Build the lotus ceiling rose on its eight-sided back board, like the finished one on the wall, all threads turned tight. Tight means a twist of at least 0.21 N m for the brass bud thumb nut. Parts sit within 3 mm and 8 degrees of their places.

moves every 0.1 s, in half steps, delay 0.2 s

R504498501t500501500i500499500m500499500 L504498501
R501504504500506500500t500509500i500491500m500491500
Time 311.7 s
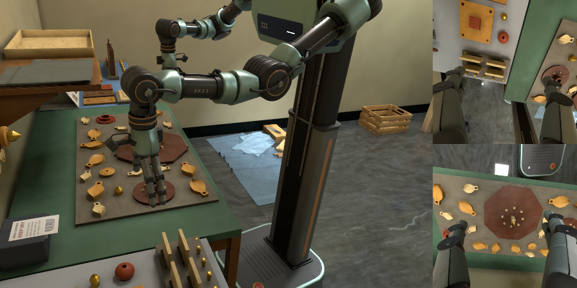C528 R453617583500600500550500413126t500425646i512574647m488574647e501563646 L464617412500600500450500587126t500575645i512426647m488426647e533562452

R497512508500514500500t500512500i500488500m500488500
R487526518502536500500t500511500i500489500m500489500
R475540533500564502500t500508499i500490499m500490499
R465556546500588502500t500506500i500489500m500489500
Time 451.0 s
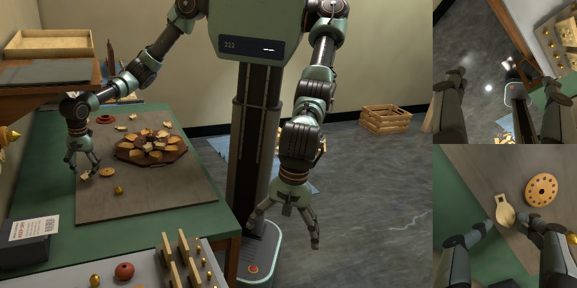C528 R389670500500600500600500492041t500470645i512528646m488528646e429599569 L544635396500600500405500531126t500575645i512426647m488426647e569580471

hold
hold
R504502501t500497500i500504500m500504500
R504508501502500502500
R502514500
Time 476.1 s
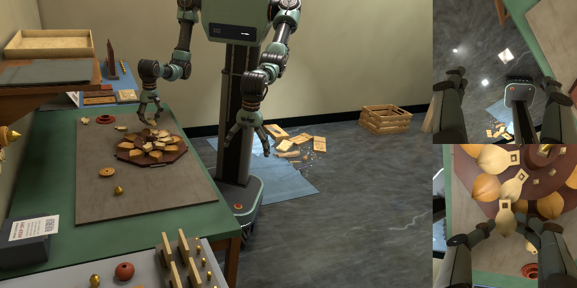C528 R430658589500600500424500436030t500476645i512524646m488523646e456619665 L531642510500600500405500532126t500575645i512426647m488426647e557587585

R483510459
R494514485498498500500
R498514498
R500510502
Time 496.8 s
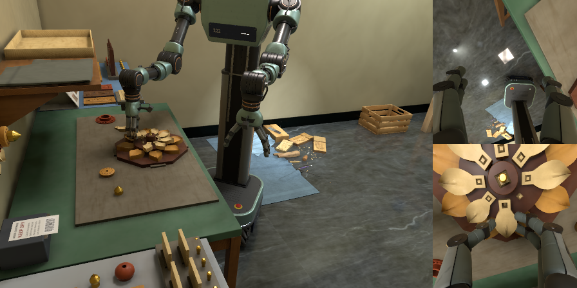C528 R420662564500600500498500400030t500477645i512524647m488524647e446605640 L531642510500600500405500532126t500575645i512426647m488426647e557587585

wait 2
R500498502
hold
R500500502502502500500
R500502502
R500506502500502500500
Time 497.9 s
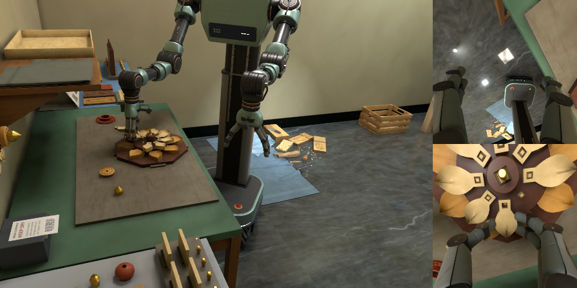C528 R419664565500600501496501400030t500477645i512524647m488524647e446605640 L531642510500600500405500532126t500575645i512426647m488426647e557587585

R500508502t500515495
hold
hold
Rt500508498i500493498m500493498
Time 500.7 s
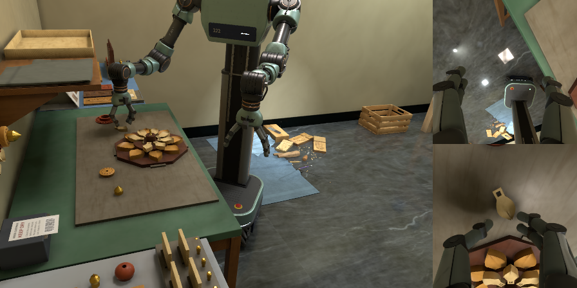C528 R397668602500600500567500574040t500471645i512528646m488528647e427612676 L531642510500600500405500532126t500575645i512426647m488426647e557587585

R502504502
hold
hold
hold
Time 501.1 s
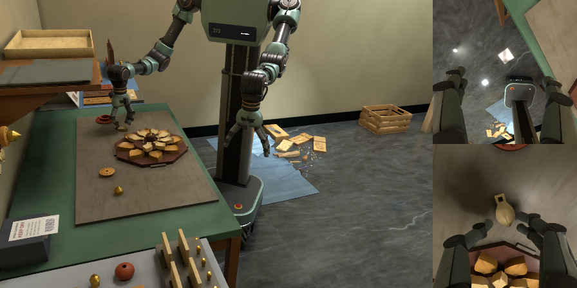C528 R396670603500600500560500580040t500471645i512528646m488528647e427612677 L531642510500600500405500532126t500575645i512426647m488426647e557587585

hold
R502498500
hold
R502498500
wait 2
R502502500500498500500t500496500i500504500m500504500
R502508498
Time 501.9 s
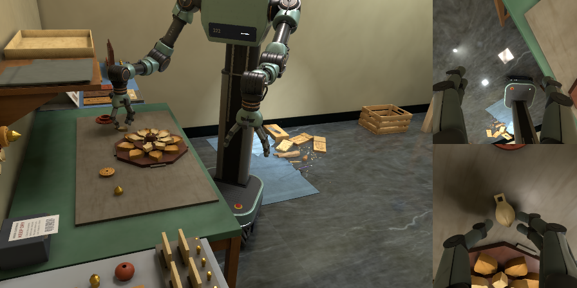C528 R397670603500600500560500580040t500471645i512528646m488528647e427612677 L531642510500600500405500532126t500575645i512426647m488426647e557587585

R502516498i500503500m500503500
R502520500
R502518502
R502510502
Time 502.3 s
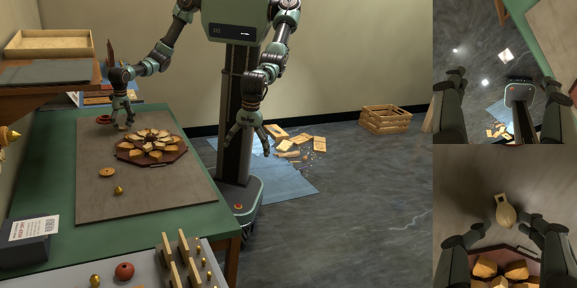C528 R397673603500600500559500581047t500467645i512531646m488532647e428613676 L531642510500600500405500532126t500575645i512426647m488426647e557587585

R502504502
hold
hold
Rt500504500i500496500m500496500
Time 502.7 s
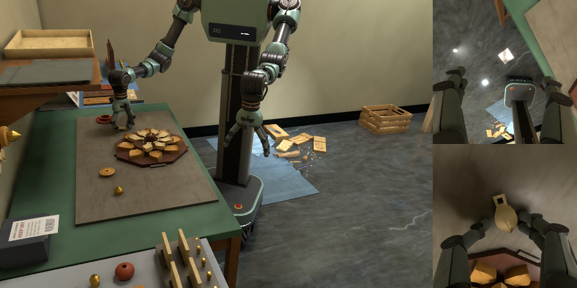C528 R397675603500600500559500581047t500467645i512532646m488532647e429613676 L531642510500600500405500532126t500575645i512426647m488426647e557587585

Rt500512500i500488500m500488500
Rt500512500m500488500
Rt500505500i500496500m500496500
Rt500502499i500498499m500500499
R502496502t500506497i500494497m500498498
R502486500t500509496i500491497m500495498
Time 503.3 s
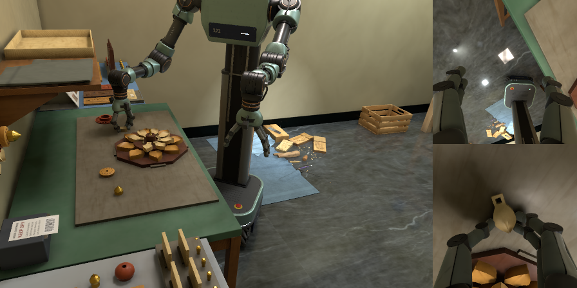C528 R397675603500600500559500581031t500475646i512525647m488521647e429613676 L531642510500600500405500532126t500575645i512426647m488426647e557587585

R502476498500502502500
R510468483500518502500t500509498i500489498m500495499
R521464465500540500500
R533462440500566500500
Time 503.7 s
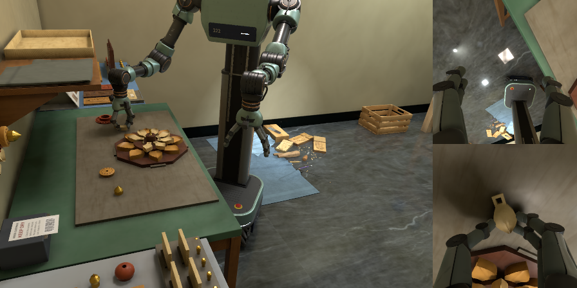C528 R397673603500600500559500580029t500477644i512525646m488520645e428613676 L531642510500600500405500532126t500575645i512426647m488426647e557587585

R541462423500586500500
R547462410500600500500
R549466408500604500500
R549470408498604502500
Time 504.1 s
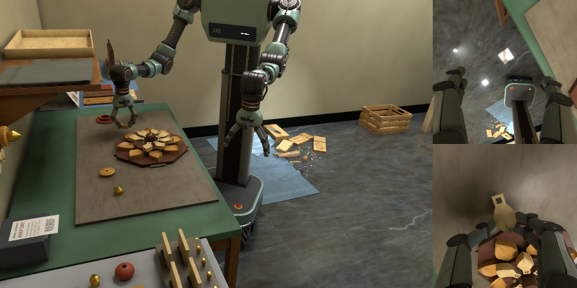C528 R402666593499600500584500554029t500477645i512525647m488520645e433613664 L531642510500600500405500532126t500575645i512426647m488426647e557587585

R549474408498604502500
R547482410498602500500
R547488412498600500500
R541496423500590500500
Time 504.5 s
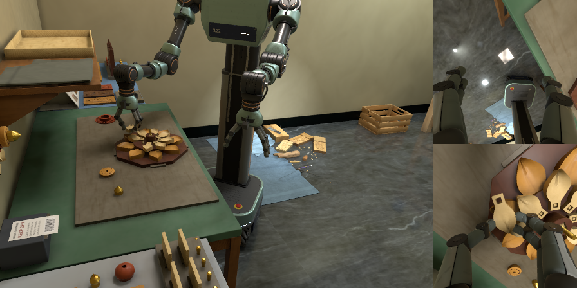C528 R413659570499600500596501472029t500476645i512525647m488520645e442607645 L531642510500600500405500532126t500575645i512426647m488426647e557587585

R533502438498574500500
R521508463498546502500
R510514485498520500500
R502514500498506500500
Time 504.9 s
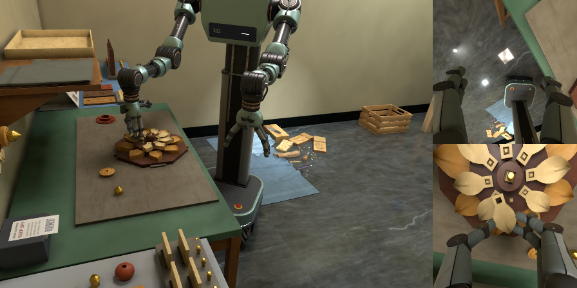C528 R422659553500600501559501419029t500477645i512525647m488520645e447596629 L531642509500600500405500532126t500575645i512426647m488426647e557587586

R499512504
hold
hold
hold
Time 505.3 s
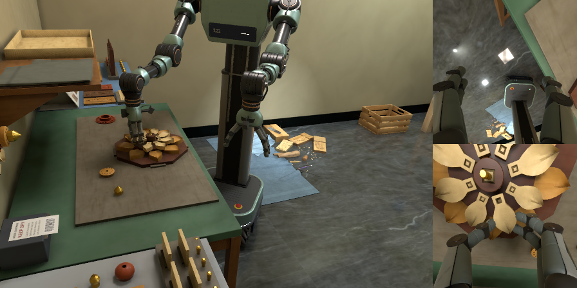C528 R423662551499600500551500414029t500477645i512525647m488520645e447593627 L531642510500600500405500532126t500575645i512426647m488426647e557587586

hold
hold
hold
R499498504
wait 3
R499496504500502500500
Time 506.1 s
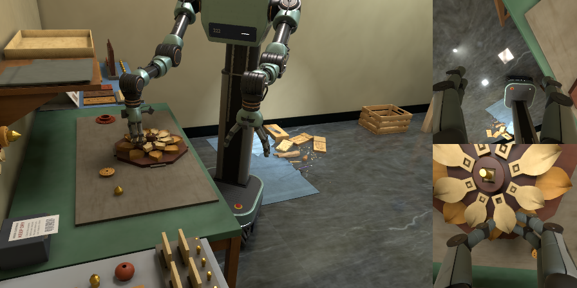C528 R423662551499600500551500414029t500477645i512525647m488520645e447594627 L531642510500600500405500532126t500575645i512426647m488426647e557587586

R495496503500502498500
R494498501500502498500
R496504501
R501508504
R502506502
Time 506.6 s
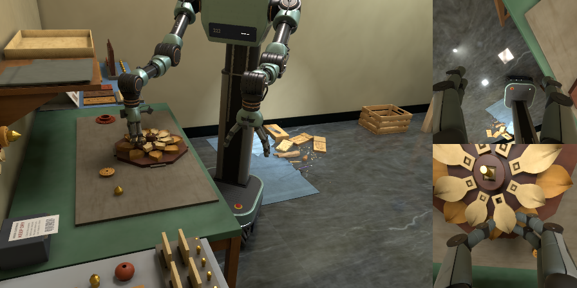C528 R422662551500600500550500413029t500477645i512525647m488520645e446593626 L531642510500600500405500532126t500575645i512426647m488426647e557587586

R502506502
R501508504
R501508504
hold
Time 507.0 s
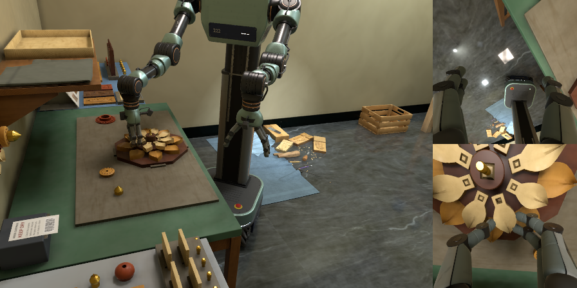C528 R422664551500600500550500413029t500477645i512525647m488520645e446592626 L531642510500600500405500532126t500575645i512426647m488426647e557587586

hold
Rt500508498i500491497m500497499
R502498502500498500500t500503499i500496499m500499500
Rt500499500i500501500m500501500
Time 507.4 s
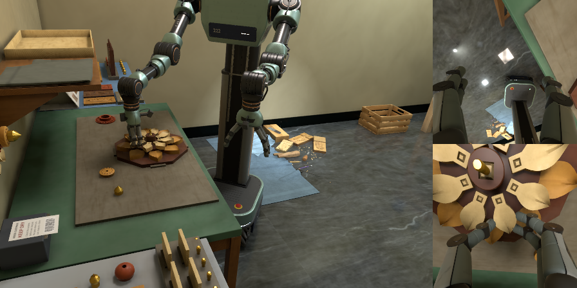C528 R422666551500600500550500413029t500477645i512525647m488520645e446591626 L531642510500600500405500532126t500575645i512426647m488426647e557587586

R502496502t500498500i500502500m500502500
R502488502t500497500i500503500m500503500
R501480504t500497500i500504500m500504500
R501472504i500502500
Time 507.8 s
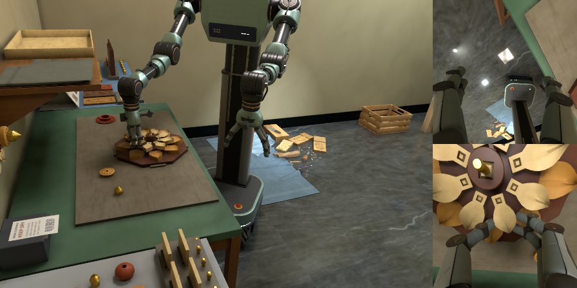C528 R422666551500600500550500414032t500475645i512526647m488521645e446591625 L531642510500600500405500532126t500575645i512426647m488426647e557587586

R501468504t500498500m500504501
R502476502m500504501
Ri500499500
hold
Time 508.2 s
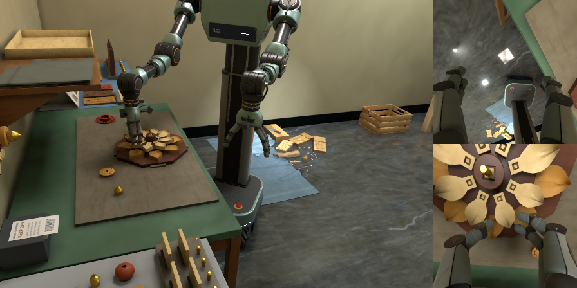C528 R422662551500600500550500414037t500472645i512529647m488524645e446593626 L531642510500600500405500532126t500575645i512426647m488426647e557587586

hold
R494496511t500496500i500504500m500505500
R484494526500502500500t500488500i500512500m500513500
R464496558500504500500
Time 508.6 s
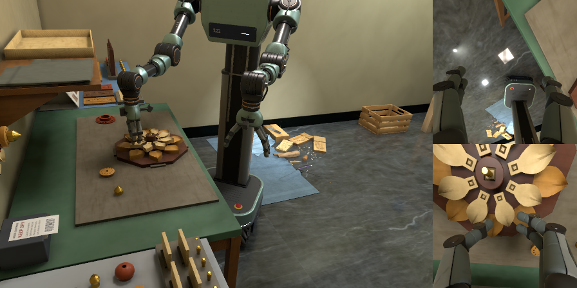C528 R422660551500600500550500414040t500471645i512528647m488527646e446593626 L531642510500600500405500532126t500575645i512426647m488426647e557587586

R446496585500506500500
R430500607500506500500
R423502616500506500500
R421508618500508500500
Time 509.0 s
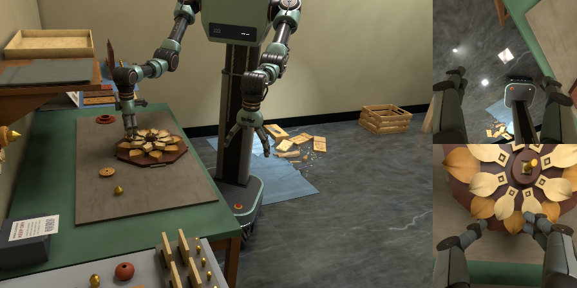C528 R413659564500600500547500412062t500460645i512539647m488539646e443601637 L531642510500600500405500532126t500575645i512426647m488426647e557587586

R421512616500508500500
R423514616502508500500
R421516618502508500500
R423514616500508500500
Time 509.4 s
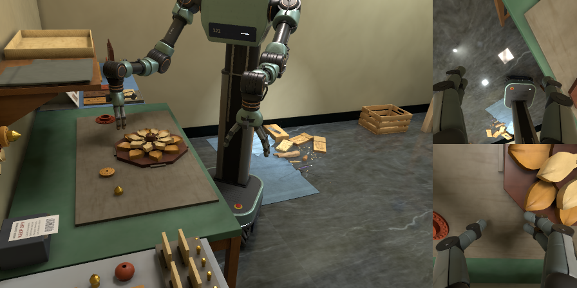C528 R395662590500600500543500410064t500459645i512540647m488540646e430609660 L531642510500600500405500532126t500575645i512426647m488426647e557587585

R421514618500508500500
R426512613500508500500
R431512605500506500500
R451510578500504500500
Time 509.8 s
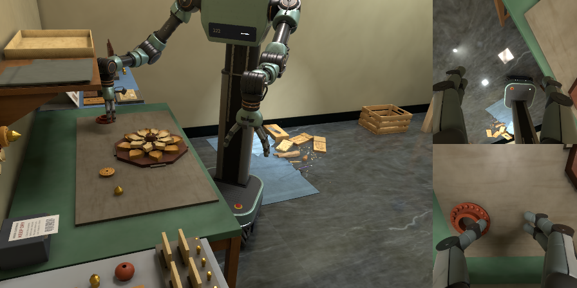C528 R378665615500600500537500407064t500459645i512540647m488540646e415605684 L531642510500600500405500532126t500575645i512426647m488426647e557587585

R469508550
R486506524500502500500
R497504508
hold
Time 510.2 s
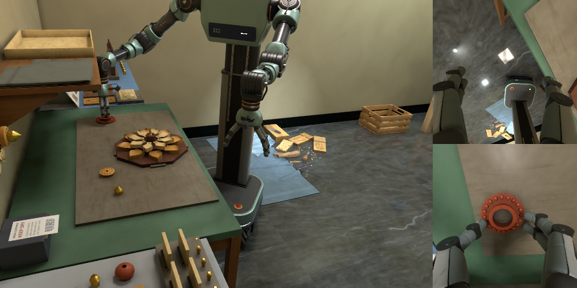C528 R368668630500600500534500406064t500459645i512540647m488540646e406596698 L531642510500600500405500532126t500575645i512426647m488426647e557587585

hold
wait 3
R504498501
hold
R504498501
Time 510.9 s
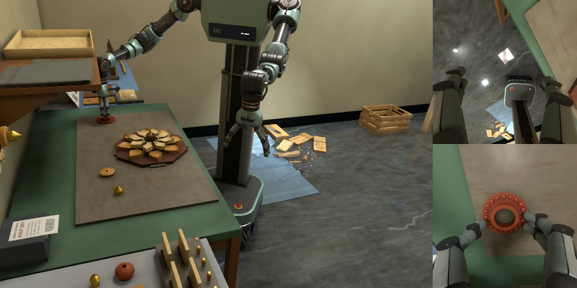C528 R368669630500600500534500406064t500459645i512540647m488540646e406595698 L531642510500600500405500532126t500575645i512426647m488426647e557587585

hold
R502496500
hold
R502500502
R502504502500500502500
R502510502
R502516502
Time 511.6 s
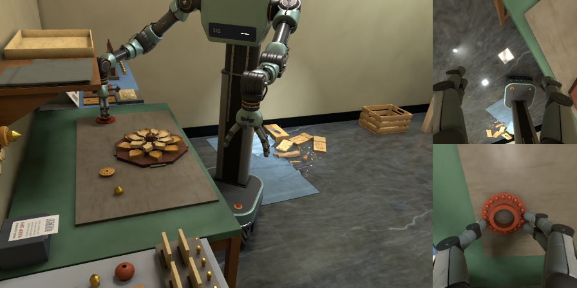C528 R368669630500600500534500406064t500459645i512540647m488540646e406596698 L531642510500600500405500532126t500575645i512426647m488426647e557587585

R502516500
R502512500
R502506502
hold
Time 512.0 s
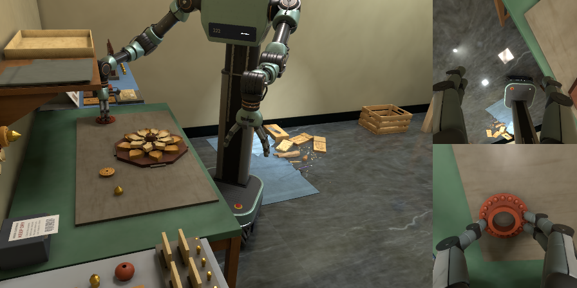C528 R368673629500600500534500406064t500459645i512540647m488540646e408597697 L531642510500600500405500532126t500575645i512426647m488426647e557587585

hold
R502502502t500508500i500491500m500492500
Rt500512500i500488500m500488500
R502502502t500512500i500488500m500488500
Rt500499500i500489500m500495500
